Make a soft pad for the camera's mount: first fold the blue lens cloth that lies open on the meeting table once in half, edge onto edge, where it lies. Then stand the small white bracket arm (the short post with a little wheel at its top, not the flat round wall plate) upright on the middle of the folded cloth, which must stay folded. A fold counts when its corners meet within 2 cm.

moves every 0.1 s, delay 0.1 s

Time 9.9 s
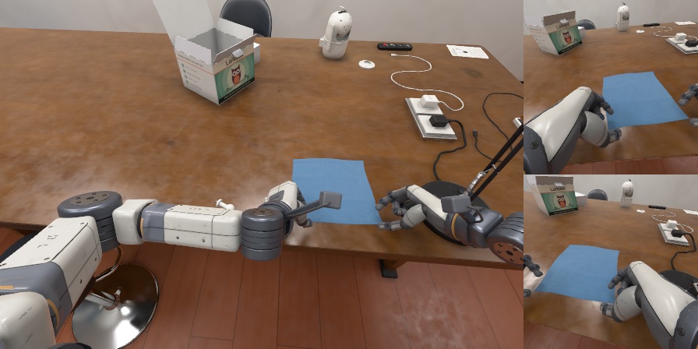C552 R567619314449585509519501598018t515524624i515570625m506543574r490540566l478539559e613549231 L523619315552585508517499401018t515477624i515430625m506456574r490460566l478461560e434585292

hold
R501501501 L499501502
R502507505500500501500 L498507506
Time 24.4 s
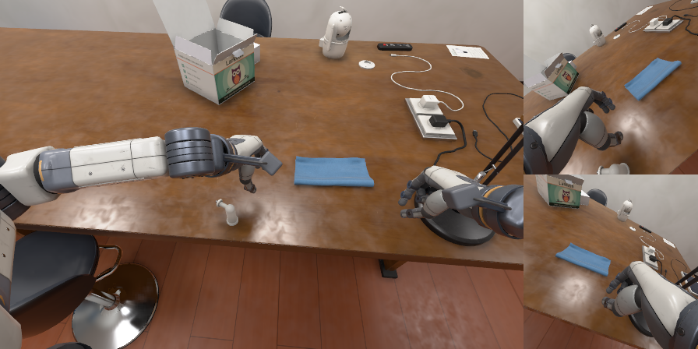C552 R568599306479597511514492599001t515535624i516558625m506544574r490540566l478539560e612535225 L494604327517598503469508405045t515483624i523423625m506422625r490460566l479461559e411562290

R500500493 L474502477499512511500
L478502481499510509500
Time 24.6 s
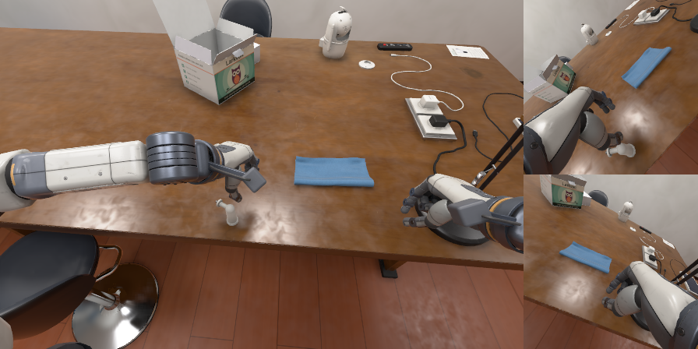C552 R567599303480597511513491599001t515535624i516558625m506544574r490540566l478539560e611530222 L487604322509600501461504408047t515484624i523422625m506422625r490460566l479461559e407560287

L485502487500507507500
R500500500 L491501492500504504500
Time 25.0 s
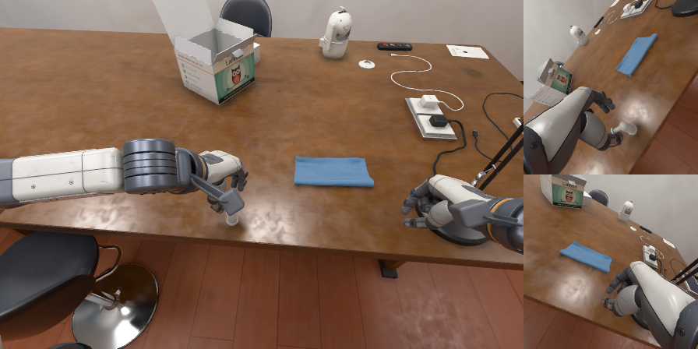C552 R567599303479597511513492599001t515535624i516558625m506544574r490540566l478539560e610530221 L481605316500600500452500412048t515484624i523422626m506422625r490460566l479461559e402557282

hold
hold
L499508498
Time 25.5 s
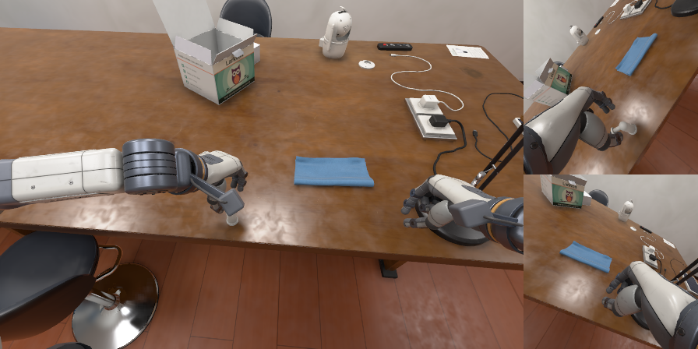C552 R567599303479597511513492599001t515535624i516558625m506544574r490540566l478539560e610530221 L481606316500600500452500412048t515484624i523422626m506422625r490460566l479461559e402558282

L500522499
L500521500
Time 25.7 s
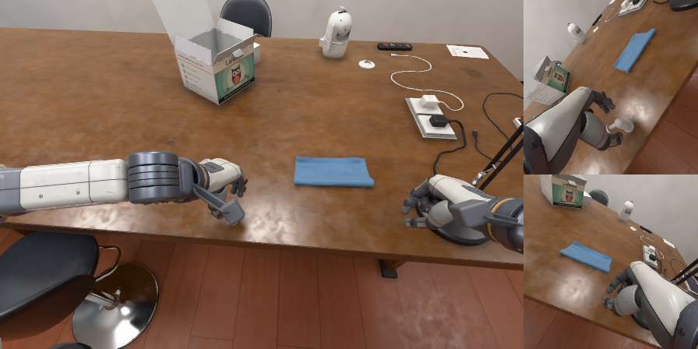C552 R568599303479597511513492599001t515535624i516558625m506544574r490540566l478539560e610530221 L481610315499600500452500412048t515484624i523422626m506422625r490460566l479461559e402560281

L500517500
L500509500e500501500
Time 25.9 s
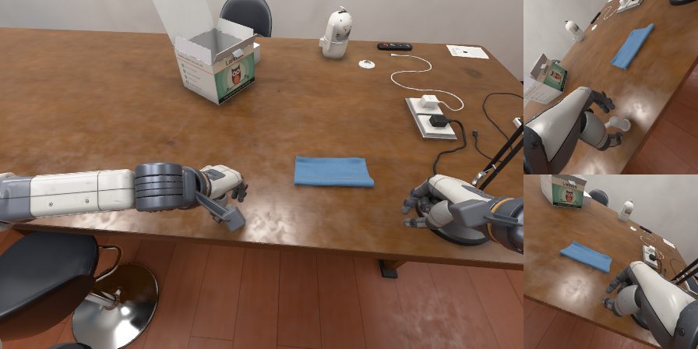C552 R567599303479597511513492599001t515535624i516558625m506544574r490540566l478539560e610530221 L481615315499600500452500412048t515484624i523422626m506422625r490460566l479461559e402562281

L500503500
hold
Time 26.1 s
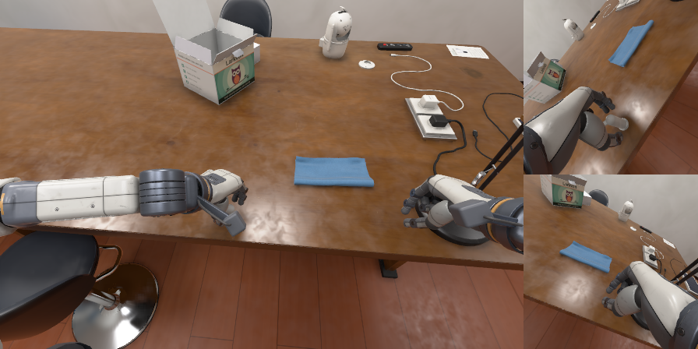C552 R567599303479597511513492599001t515535624i516558625m506544574r490540566l478539560e610530221 L481617315499600500452500412048t515484624i523422626m506422625r490460566l479461559e402563281

Lt500494500i500506500m500505500
Lt500488500i500512500m500512500
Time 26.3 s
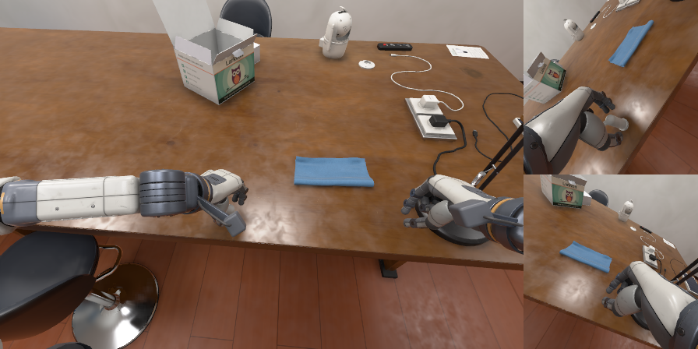C552 R567599303479597511513492599001t515535624i516558625m506544574r490540566l478539560e610530221 L481618315500600500452500412048t515484624i523422626m506422625r490460566l479461559e402562281

Lt500488500i500512500m500511500
Lt500489500i500512500m500512500
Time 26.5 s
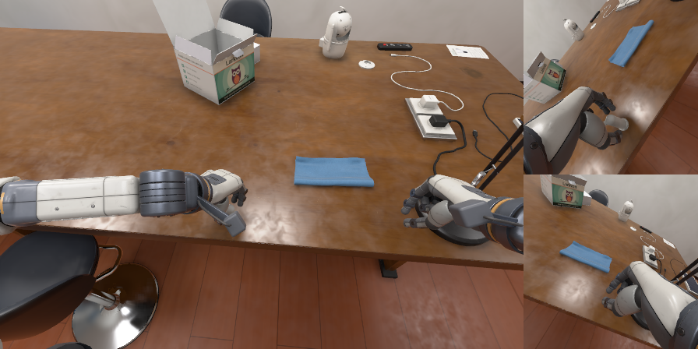C552 R567599303479597511513492599001t515535624i516558625m506544574r490540566l478539560e610530221 L481618315499600500452500412036t515479624i523428626m506428625r490460566l479461559e402562281

Lt500497500i500506500m500505500
Lt500497500i500504500m500505500
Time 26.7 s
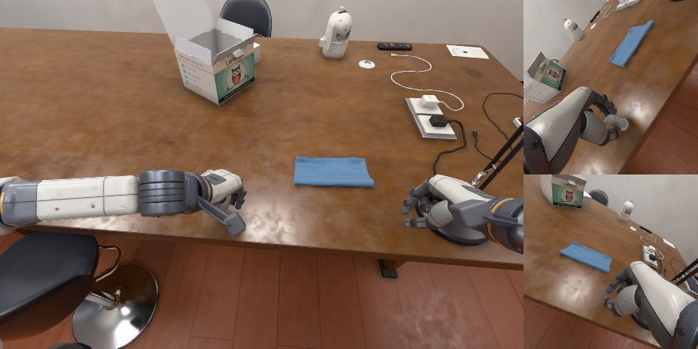C552 R567599303479597511513492599001t515535624i516558625m506544574r490540566l478539560e610530221 L481618315499600500452500412021t515471624i523436626m506435625r490460566l479461559e402562281

Lt500498499i500503499m500501500r500500499
Lt501491497i500505498m500503498r500500498l500500498
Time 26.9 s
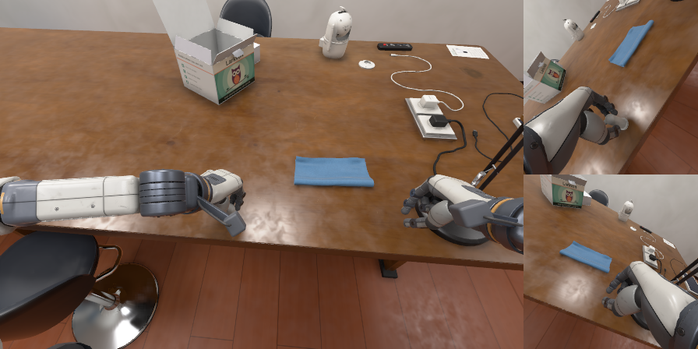C552 R567599303479597511513492599001t515535624i516558625m506544574r490540566l478539560e610530221 L481617315499600500452500412018t515471625i524438626m506438625r490460566l479461559e402562281

Lr500500497
Lm500502499r500500497l501500497
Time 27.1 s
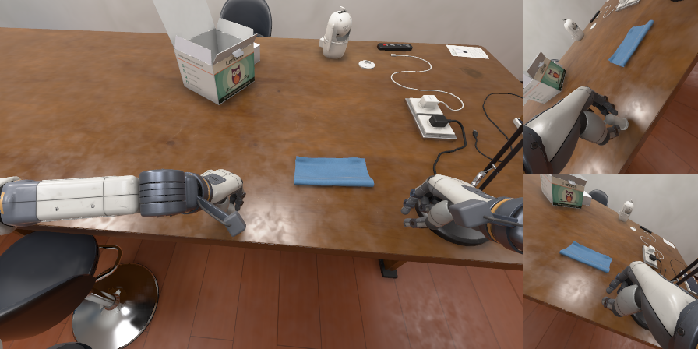C552 R567599303479597511513492599001t515535624i516558625m506544574r490540566l478539560e610530221 L481617315499600500452500412016t515469624i524439625m506439625r490460566l479461559e402562281

Lt501492498i498506498m500502499r500500497
Li498507498m500503499r500500497l501500498
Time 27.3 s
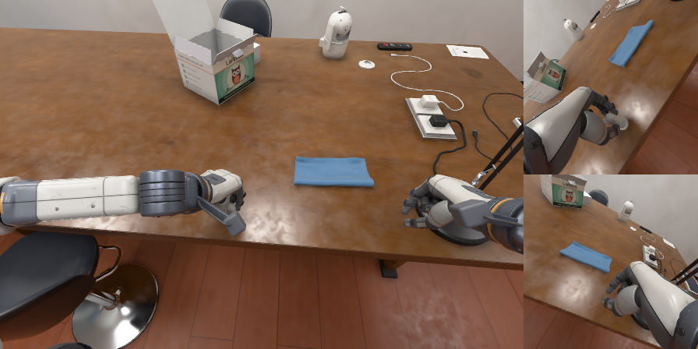C552 R567599303479597511513492599001t515535624i516558625m506544574r490540566l478539560e610530221 L481618315499600500452500412015t515468623i524438625m506440624r490460564l479461557e402562281

Lt501491498r500500497l500500498
L500499500r500500497l500500498
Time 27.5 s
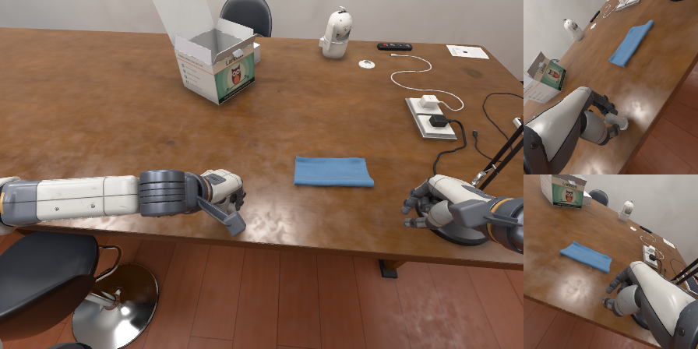C552 R567599303479597511513492599001t515535624i516558625m506544574r490540566l478539560e610530221 L481618315499600500452500412014t515468624i524439625m506440624r490460562l479461556e402562281

L502492501
L505484502i499507498r500499497l500499498
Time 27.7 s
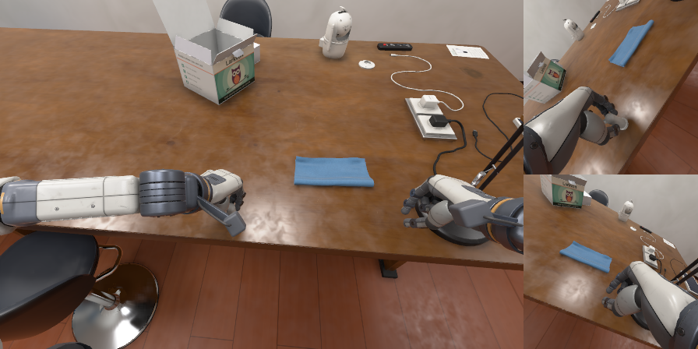C552 R567599303479597511513492599001t515535624i516558625m506544574r490540566l478539560e610530221 L481617315499600500452500412014t515468624i524439625m506440624r490460560l479460554e402562281

L510478505
L515476509
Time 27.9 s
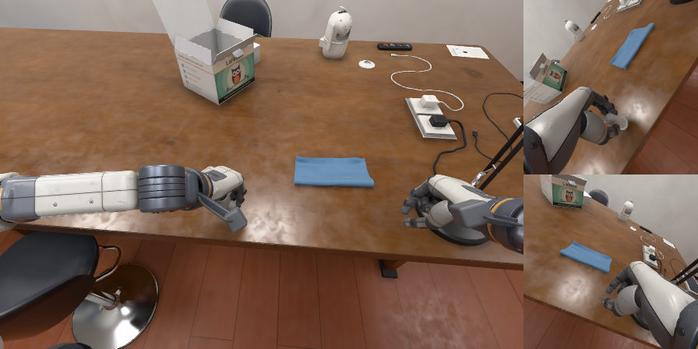C552 R567599303479597511513492599001t515535624i516558625m506544574r490540566l478539560e610530221 L482614316500600500452500412014t515468624i524439625m506440624r491460559l479460553e403561282

L527482515r499499499l500499499
L537491521
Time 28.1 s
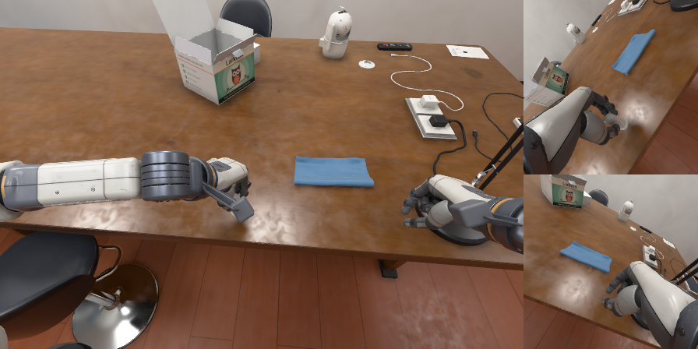C552 R567599303480597511513492599001t515535624i516558625m506544574r490540566l478539560e610530221 L485609318500600500452500412014t515468624i524439625m506440624r491460557l479459552e405560285

L543497524e542501531
L544499524t502490497i499508498m500503499r500498499l500499499e543500527
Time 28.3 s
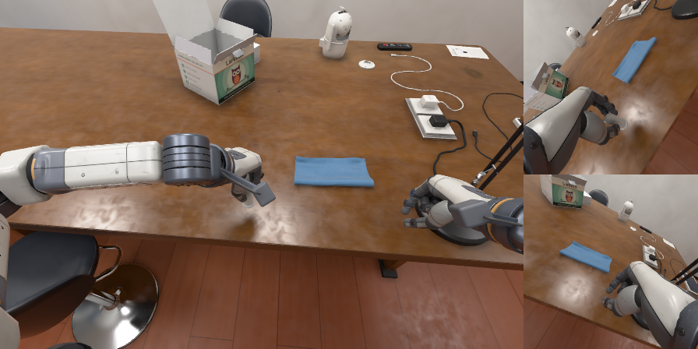C552 R568599303480597511513492599001t515535624i516558625m506544574r490540566l478539560e610530221 L493607322499600500452499412014t515468624i524439625m506440624r490459557l478459552e413561292

L545499524t502488497m500504499e545500523
L544499525t502486496i498509497m499505499
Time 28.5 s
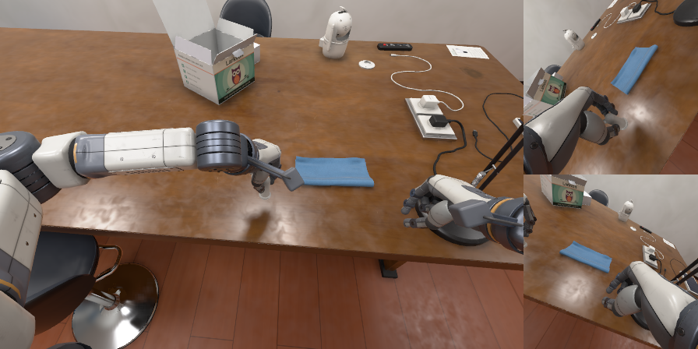C552 R567599303480597511513492599001t515535624i516558625m506544574r490540566l478539560e610530221 L502607327499600500452499412014t515468624i524439625m506440624r490458557l478458551e423560298

L545499526i498510496m499505498
L545499525501499499500t502485496i498511497m500506498
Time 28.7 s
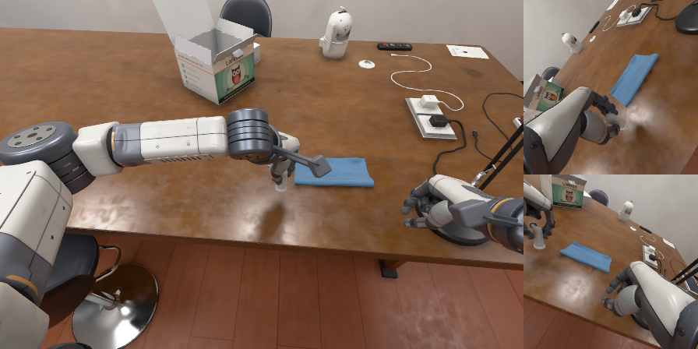C552 R567599303480597511513492599001t515535624i516558625m506544574r490540566l478539560e610530221 L512606333499600499452499412014t515468624i524439626m506440624r490457556l478458551e432560302

L545499525
L545499525501500499500
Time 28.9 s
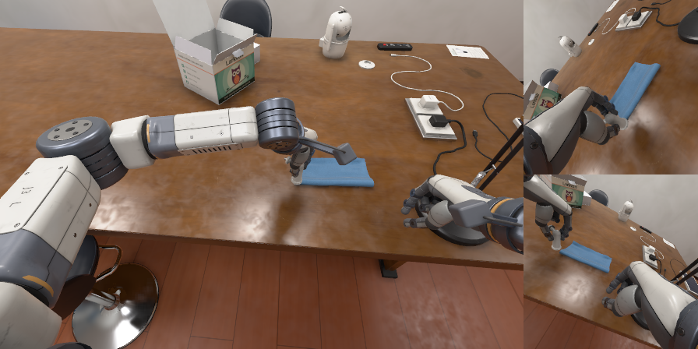C552 R568599303480597511513492599001t515535624i516558625m506544574r490540566l478539560e610530221 L521606338499600499453499412013t515468624i524439626m506441624r490457556l478458551e442560305

L543500525t502488496i498509497m500504498
L540502523t502490497i498508497m500503499
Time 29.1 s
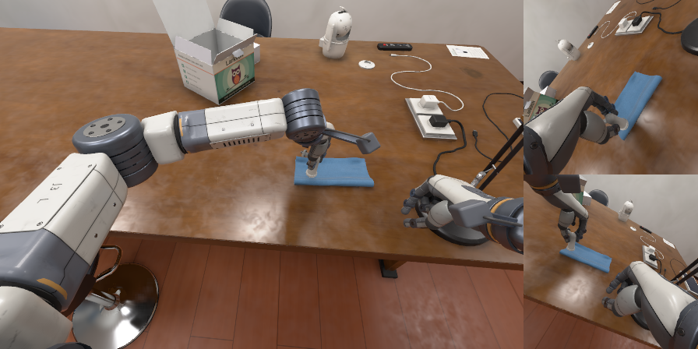C552 R567599303480597511513492599001t515535624i516558625m506544574r490540566l478539560e610530221 L531606343499600499453499412013t515468624i524439626m507441625r490457556l478458551e453560306

L531509518501500499500t502492498i499507498m500502500
L521515513t501493498i499506498m500501500
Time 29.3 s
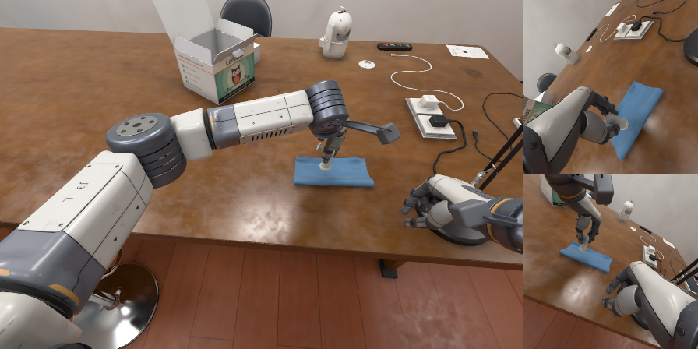C552 R567599303480597511513492599001t515535624i516558625m506544574r490540566l478539560e610530221 L540606348499600499453499412014t515469624i524439626m507441625r490457556l478458551e463560305

L513517509l500501500
L509515506t501494498r500500501l501501501
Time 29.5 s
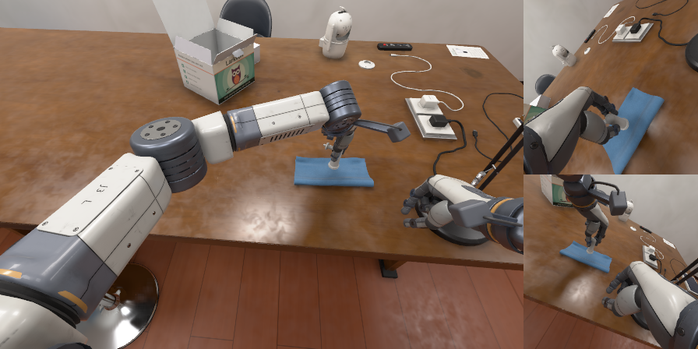C552 R567599303480597511513492599001t515535624i516558625m506544574r490540566l478539560e610530221 L545609351500600500452500412014t515469624i524439626m507441625r490457556l478458551e470560304

L505509503t501495499i499505499m500500499
Lr500501502l501501502
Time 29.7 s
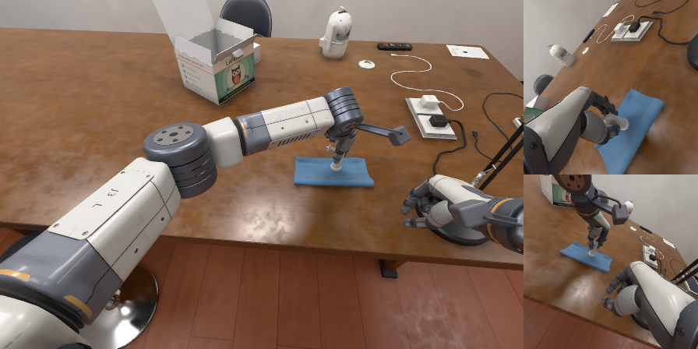C552 R567599303479597511513492599001t515535624i516558625m506544574r490540566l478539560e610530221 L547613352500600500452500412014t515469624i524439626m507441625r490457556l478458551e473562303

Lt501494499
Li499506498m500501500
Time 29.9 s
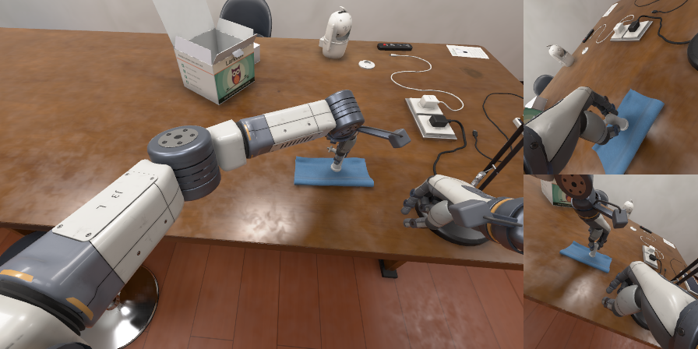C552 R567599303479597511513492599001t515535624i516558625m506544574r490540566l478539560e610530221 L547613353500600500452500412015t515469624i524439626m507440625r490458557l479459552e473562302

hold
L499502500
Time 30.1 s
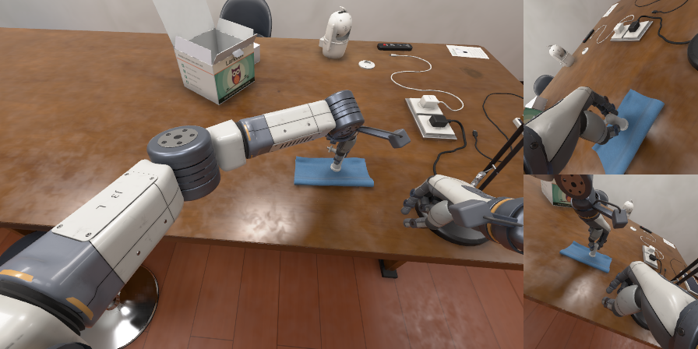C552 R567599303479597511513492599001t515535624i516558625m506544574r490540566l478539560e610530221 L547613353500600500452500412015t515469624i524439626m507440625r490458558l479459553e473562302

L499505500
L499506501i499505499
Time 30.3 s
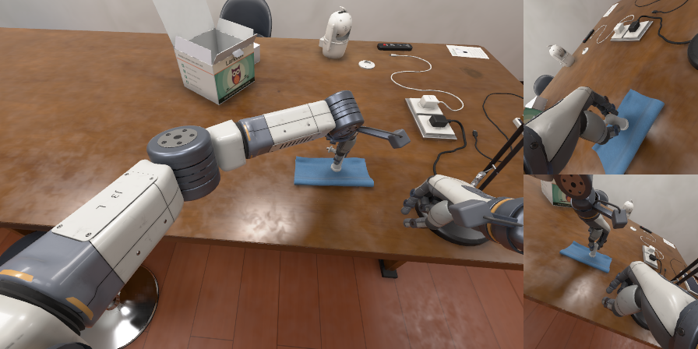C552 R567599303479597511513492599001t515535624i516558625m506544574r490540566l478539560e610530221 L547614353500600500452500412015t515470625i524440626m507440625r490458558l479459553e473562302

L499505501t502495499r500500501e499500500
L499505500l500500501e500499501
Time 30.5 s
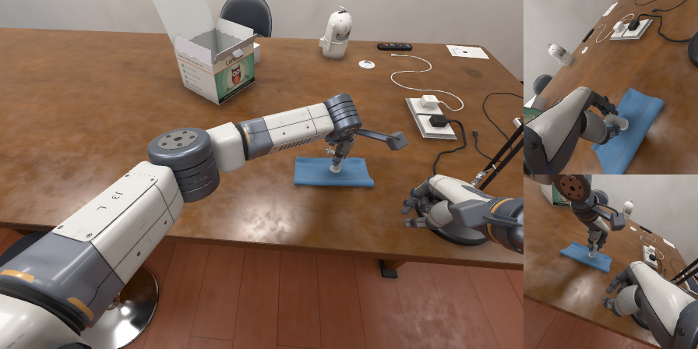C552 R567599303479597511513492599001t515535624i516558625m506544574r490540566l478539560e610530221 L547615353500600500453500412015t515469625i524439626m507440625r490458558l479459553e473563302

L499505500t502496499i499504498m499500500
L500505500t501496499r500500501
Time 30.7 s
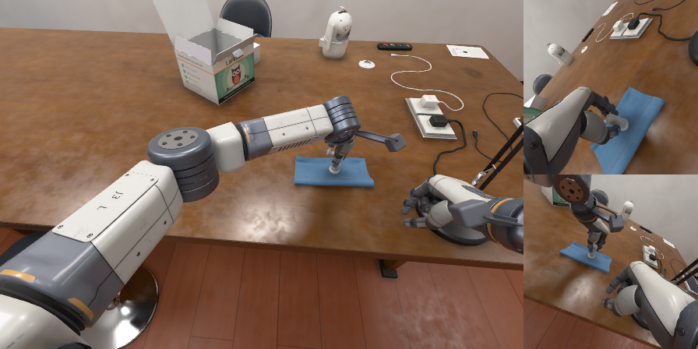C552 R567599303479597511513492599001t515535624i516558625m506544574r490540566l478539560e610530221 L547616353500600500452500412015t516470625i524439626m507440625r490458559l479460553e473563302

L500506500
L500506500t501494499i499505499m500501500
